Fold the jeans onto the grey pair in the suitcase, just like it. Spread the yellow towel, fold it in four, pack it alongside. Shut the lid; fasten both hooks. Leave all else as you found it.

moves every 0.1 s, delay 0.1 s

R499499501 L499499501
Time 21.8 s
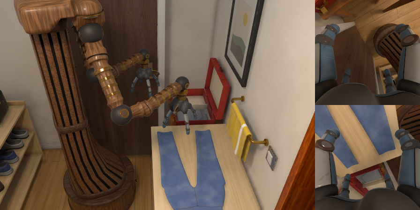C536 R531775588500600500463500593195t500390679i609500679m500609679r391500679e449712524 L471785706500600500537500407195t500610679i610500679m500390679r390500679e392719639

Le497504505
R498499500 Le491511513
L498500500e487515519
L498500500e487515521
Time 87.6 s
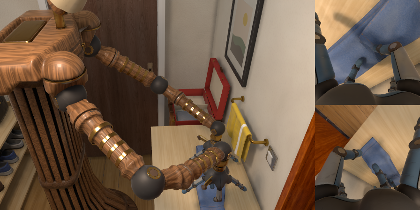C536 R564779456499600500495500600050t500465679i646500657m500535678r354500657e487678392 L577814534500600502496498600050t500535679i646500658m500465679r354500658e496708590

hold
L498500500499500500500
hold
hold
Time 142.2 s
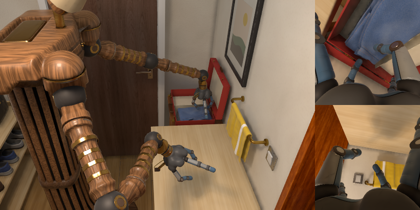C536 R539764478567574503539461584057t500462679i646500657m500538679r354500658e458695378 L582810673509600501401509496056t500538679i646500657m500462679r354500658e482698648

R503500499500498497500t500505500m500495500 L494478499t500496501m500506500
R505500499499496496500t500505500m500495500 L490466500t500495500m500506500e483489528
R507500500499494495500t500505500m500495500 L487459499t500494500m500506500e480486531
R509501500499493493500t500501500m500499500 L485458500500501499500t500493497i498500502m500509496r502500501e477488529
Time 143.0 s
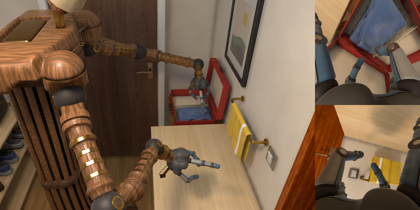C536 R545765478576564511521459589037t500471677i645500658m500528677r356500659e456693376 L574786671516599504401515502039t500530679i646500657m500471679r355500658e461693672

R509502500499493494500t500499501i501500499m500501501r498500499 L481481480504511490500
R509502500500493493500i504500496m500505503r499500500 L481483477504511490500
R508501501500494493500i505500496r497500498 L482485475504511490500e470504511
R508502501500494494500i505500496 L485487473504510490500
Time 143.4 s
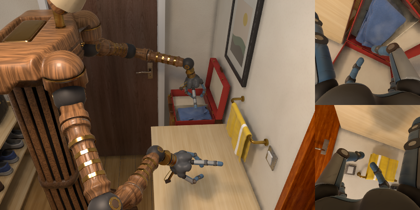C536 R550766479580557518508459591035t500472678i642500661m500527677r355500658e453693375 L566777663531595507406529520040t500530679i646500658m500470679r354500657e443696680

R509502501499494494500 L487489474504510490500
R510502500499494494500i502500498 L490493475504511490500
R509502501500493494500 L493495477504511490500
R509502500500493494500i502500498 L496496479505511490500
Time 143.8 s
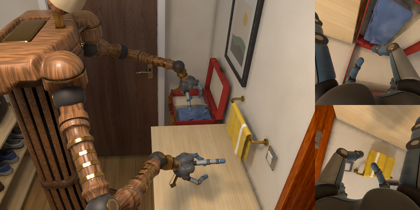C536 R555767480583550525496460592039t500471679i644500659m500529679r354500657e452694375 L562772652547588507417541536040t500530679i646500658m500470679r354500657e431699682

R509501500499494494500 L498497480505510490500e487507499
R510502501499495494500 L500498480504510489500
R510502502500495494500i503500497 L501498479504511489500
R510502502500494494500 L500499480505511490500
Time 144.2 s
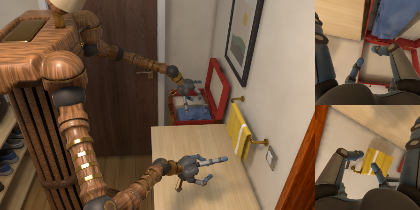C536 R560767480584543532484462591039t500470679i644500660m500529679r354500658e450697376 L562771643561579505431550552040t500530679i646500658m500470679r354500657e424702682

R509502501500494494500 L501498479505511490500
R509503501500494494500 L501498479504510489500
R510502501499495494500e498511506 L501499479504510489500
R510502502499495495500e498512507 L502499479504511489500
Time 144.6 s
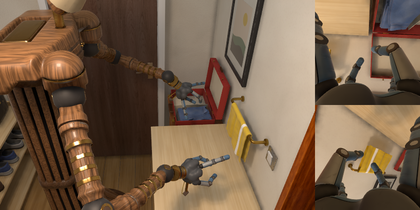C536 R564769482585535540473465589040t500470679i644500660m500529679r354500658e446703377 L563770634573568499449555566040t500530679i646500658m500470679r354500657e419707680

R510503502499494495500e493516509 L503499480504511489500
R510503502500494494500e490521511 L503499481505510489500
R511502501500495494500e488524513 L503499480505510490500
R510502502500495494500 L503499481504511490500
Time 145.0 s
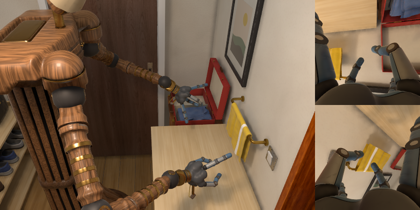C536 R570770483584529546462469587040t500470679i644500660m500530679r354500658e443709381 L565770624582556491470556577040t500530679i646500658m500470679r354500657e415712677

R510502502499494494500 L504499481504511489500
R511503503499494494500 L504500482504510489500
R511503503500495495500 L504500483504510489500
R511503503500495495500 L505500483505511489500
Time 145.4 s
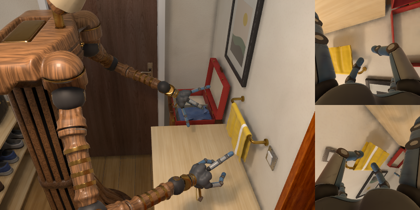C536 R575771484581522554452474584040t500470679i644500660m500530679r354500658e436723390 L567769615588544481492553584040t500530679i646500658m500470679r354500657e413717674

R511503502499495494500e483541547 L505500484505511490500
R512503502499495494500e491534547 L505500485504511490500
R511503503499495495500e499526542 L506500486504510489500
R511504504500495495500e506519535 L507501486505510489500
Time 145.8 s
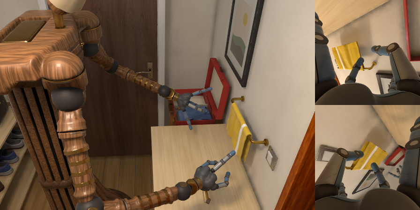C536 R580772486578516560443479580040t500470679i644500660m500530679r354500658e429739409 L570769608589532468515546587040t500530679i646500658m500470679r354500657e415720671

R511504504500495495500e512512528 L509502486505511490500
R512503503500495495500 L511502487504511490500
R512503504499495495500 L513503488504510490500
R511504505499495495500 L514505488505510489500
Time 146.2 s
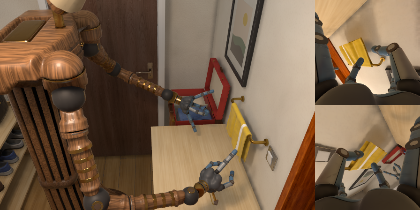C536 R586774488574511567435484574040t500470679i644500660m500530679r354500658e433745422 L575770601587520456536536586040t500530679i646500658m500470679r354500657e419724666

R512503505500496495500 L516505488505510489500
R513503505500496495500 L517506489504510490500
R512504506499495495500 L518506490504510490500
R512504506499495495500 L520507491505510490500
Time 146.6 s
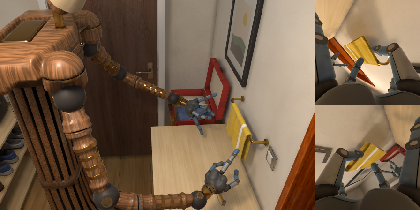C536 R592776490569506572429490569040t500470679i644500660m500530679r354500658e443745427 L582772596582510443554522581040t500530679i646500658m500470679r354500657e430727659

R513503506499496495500 L520507490505510490500
R512503506499496495500 L519506491504509491500
R510502505500496495500 L517505492504508492500
R507501504500497497500 L512504495503506494500
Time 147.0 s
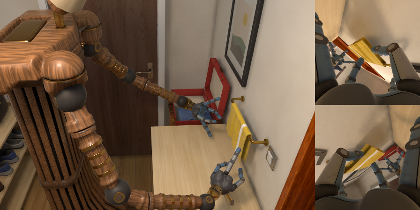C536 R597778494563502577423497563040t500470679i644500660m500530679r354500658e454741430 L591775591572502431569508572040t500530679i646500658m500470679r354500657e446728650

R504500503499498498500 L507502496502504496500
L503499498
hold
hold
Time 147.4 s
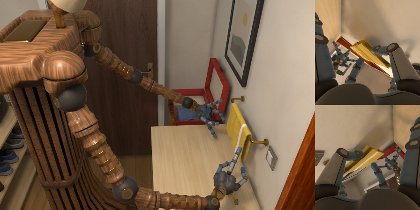C536 R600779495561500580420500561040t500470679i644500660m500530679r354500658e460739431 L595777589567500426574501567040t500530679i646500658m500470679r354500657e456726645

hold
hold
R500500500
L500500499
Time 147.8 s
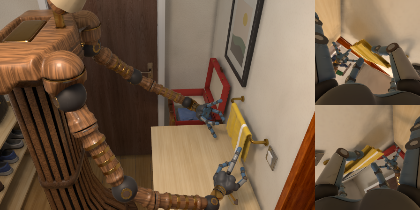C536 R600779495561500579421500561040t500470679i644500660m500530679r354500658e460739431 L595777589568500426574501568040t500530679i646500658m500470679r354500657e455726645

hold
hold
L499499500
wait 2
R500499502 L500499498500500499500
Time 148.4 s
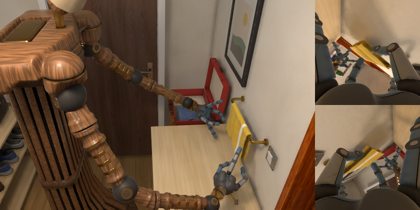C536 R600779495561500579421500561040t500470679i644500660m500530679r354500658e460739431 L595777589568500426574501568040t500530679i646500658m500470679r354500657e456726645

R502499505 L502499494
R504499509 L505500490
R505499512 L506500488
R506499513 L506500487
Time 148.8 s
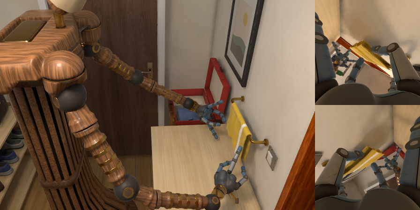C536 R601779498561500580420500561040t500470679i644500660m500530679r354500658e462738432 L597777587568500426574500568040t500530679i646500658m500470679r354500657e458726643

R505499513 L506499487
R503499514 L505499486
R501499513 L502499485
R499498514 L500499486
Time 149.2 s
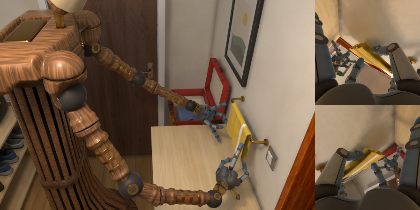C536 R604779504561500580420500561040t500470679i644500660m500530679r354500658e466738436 L600778581567500426574500567040t500530679i646500658m500470679r354500657e461726639

R498498514 L500498486
R497499515 L500498484
R498499515 L500499484
R498499514 L499499486
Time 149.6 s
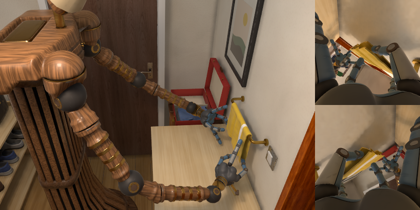C536 R604779510561500580420500561040t500470679i644500660m500530679r354500658e466738438 L601778575567500426574500567040t500530679i646500658m500470679r354500657e462728637

R498499512 L499499488
R498499509 L499499491
R498498505 L499498494
R498498502 L498498496
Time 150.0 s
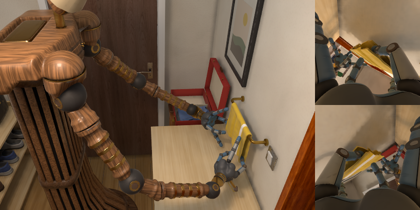C536 R604779516561500579421500561040t500470679i644500660m500530679r354500658e466739440 L601778569568500426574500568040t500530679i646500658m500470679r354500657e462729635

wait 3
L499499500
hold
R499499499
hold
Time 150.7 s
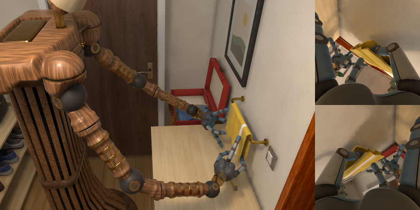C536 R604779516561500579421500561040t500470679i644500660m500530679r354500658e466739441 L601778569568500426574500568040t500530679i646500658m500470679r354500657e462729635

R498498499
R498498499
hold
Rt500503500i502500498m500497500 Lt500497500m500504500
Rt500506500m500495500 L499499500t500495500m500506500
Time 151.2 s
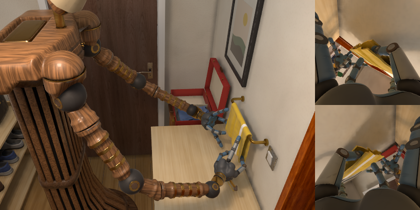C536 R604779516561500579421500561039t500471679i644500660m500530679r354500658e466739440 L601778569568500426574500568040t500530679i646500658m500470679r354500657e462729635

R500499499m500495500 Lt500495500
Rt500506500i503500497m500495500 L500498501t500495500m500506499
Rt500506500m500495500 Lt500495500m500506499
R500498499t500506500m500495500 L499498500501500500500t500495500m500506500
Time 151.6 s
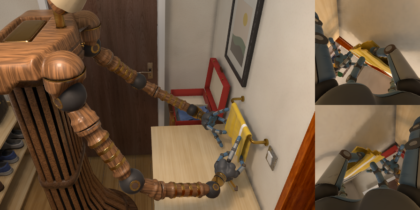C536 R605779516561500579421500561027t500478679i642500661m500524679r354500658e467739441 L602778569568500426574500568026t500523679i646500658m500477679r354500657e462729634

Rt500506500m500494500 L499499500t500495500m500505500
R500499500t500506500m500494500 L500499501t500495500m500505500
Rt500506500m500494500 Lt500495500m500505500
R500499499t500506499m500494499 L500499501t500495500m500505500
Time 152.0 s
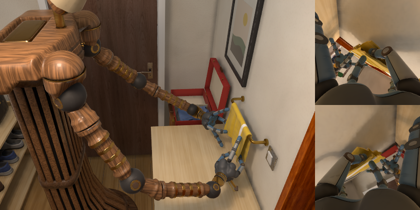C536 R605779516561500579421500561012t500486679i642500661m500517679r354500658e467738441 L602778569568500426574500568014t500517679i646500658m500483679r354500657e463728635

Rt500506499m500494499 Lt500495500m500506500
R500498499t500505500m500494500 Lt500495500m500506500
Rt500505500m500495500 L499498501t500495500m500506500
R500499499t500506500m500493499 L500498501t500494500m500507501
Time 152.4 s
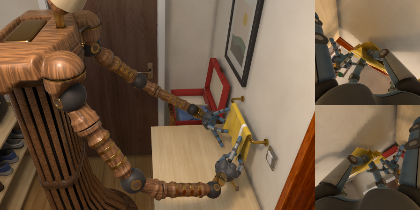C536 R606779516561500579421500561002t500491680i642500661m500513680r354500658e468738441 L603778569568500426574500568003t500511679i646500658m500489680r354500657e463728634

Rt500508499m500491500 Lt500493499m500509500
R499498499501501500500t500509496m500488494r501500501 Lt500492500
R499498499t500519490i500500499m500474484r505500505 Lt500488493i499500501m500521490r503500503
R499499500500500500500t500527484i497500503m500463473r507500506 Lt500480486i495500504m500536479r507500506
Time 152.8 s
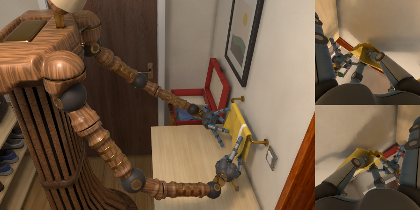C536 R606779515561499579421500561000t500493682i642500661m500512683r354500658e468738441 L603778570568500426574500568000t500508682i646500658m500488684r354500657e464728634

Rt500528483i494500505m500460471r508500507 L499499500t500473480i491500507m500545470r507500506
Ri494500505r509500507 L499499500i492500507r508500506
Ri493500505r507500505 Li492500506r508500506
R498498499i494500504r506500504 Li492500506r508500506
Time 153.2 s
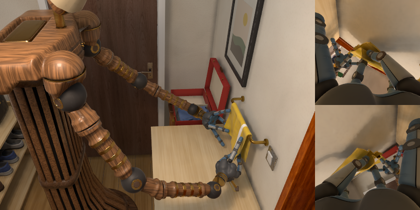C536 R606779515561500579421500561000t500495681i635500667m500512682r365500667e468738441 L603778570568500426574500568000t500509681i637500665m500492683r362500664e464728634

Ri496500503r505500503 Li492500505r508500505
Ri495500503r505500503 Li492500505r508500505
Rr506500503 Li493500504r508500505
Ri499500501r506500503 Li493500504r508500505
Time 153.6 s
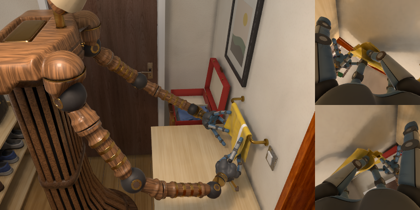C536 R606779515561500579421500561000t500495681i628500672m500512682r372500671e468738441 L603778570568500426574500568000t500509681i627500672m500492683r372500671e464728634

Ri497500501r505500503 Li494500503r508500504
Ri497500501r506500503 Li495500502
Ri498500501 Li496500502r504500502
Ri495500502r503500501 L498498500i496500502r504500502
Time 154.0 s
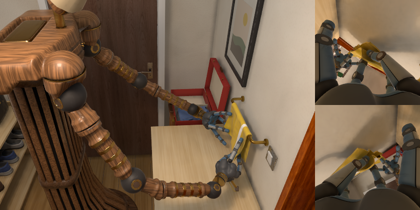C536 R606779515561500579421500561000t500495681i624500673m500512682r380500675e468738441 L603778570568500426574500568000t500509681i620500675m500492683r381500676e464728634

Rr503500501 Li496500502
Rr503500501 Li497500501
Ri495500502 Lr501500500
hold
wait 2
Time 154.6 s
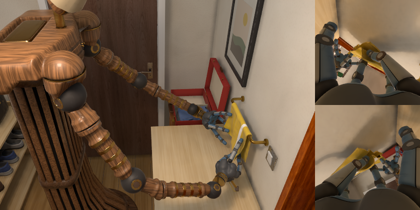C536 R606779515561500579421500561000t500495681i616500677m500512682r384500677e468738441 L603778570568500426574500568000t500509681i615500677m500492683r385500677e464728634

Le501503492
Le499507488
Le499508487
Le500507488
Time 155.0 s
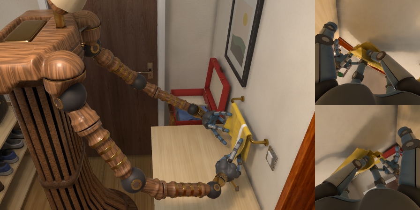C536 R606779515561500579421500561000t500495681i616500677m500512682r384500677e468738441 L603778570568500426574500567000t500509681i615500677m500492683r385500677e462730633

L498498499e500507487
Le500506487
Le501506487
Le501506487
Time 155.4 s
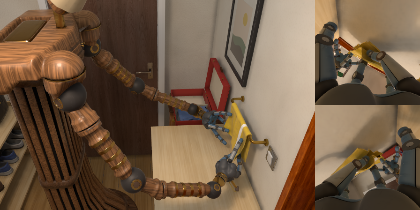C536 R606779515561500579421500561000t500495681i616500677m500512682r384500677e468738441 L603777570567500426574500567000t500509681i615500677m500492683r385500677e460733628

R497499500500500501500 L497499500e500505488
R492497499500500503500 L491498500500500503500e493505498
R485495498500500506500 L485496500500500507500e483506509
R476491497499500510500e477507479 L477492500499500510500e474509513
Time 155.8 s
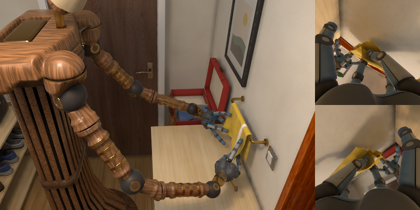C536 R604779515561502579421497561000t500495681i616500677m500512682r384500677e467738440 L601778570567503426574502567000t500509681i615500677m500492683r385500677e457736625

R471488497499499513500e473507478 L471489500499500512500e469510513
R471486496499499514500e476504478 L470486501499500513500e472505518
R472485497499499514500 L472486500499501514500e478497526
R472484497499499514500 L473486500499501514500t500473482e484489532
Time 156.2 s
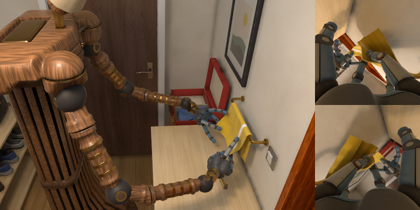C536 R592774514560515579423482562000t500495681i616500677m500512682r384500677e454742430 L589773570567514427571517568000t500509681i615500677m500492683r385500677e442741632

R472483497499499514500 L472484500499501514500e487483537
R472480497500499514500 L472480500500501514500e491478540
R472476497500499513500 L472477500500502513500e495474541
R474474497499498512500 L473475499499502512500
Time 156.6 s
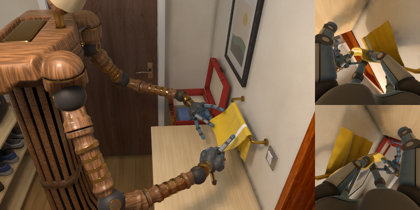C536 R580767513556527578429467562000t500495681i616500677m500512682r384500677e450734410 L577766570563527427566532568000t500509681i615500677m501492683r385500677e434735648

R476473498499498512500 L475473499499501512500
R477472499499499511500e514461468 L476472500500501512500
R477471498499499511500 L477471500500502511500
R478471498499499511500 L478471500499502511500
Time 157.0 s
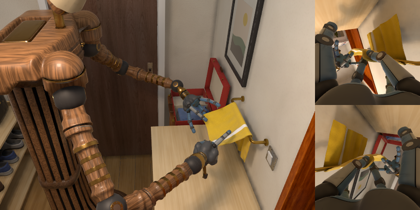C536 R569755512550537578435456562000t500495681i616500677m500512682r384500677e454716392 L566755570557537427559544568000t500509681i615500677m501492683r385500677e432720666

R478471499499499511500 L478471499499501511500
R478470499500499511500 L478470499500501510500e504472519
R478470499500499510500 L478470499500501509500
R478471499500499508500 L478470499499501508500
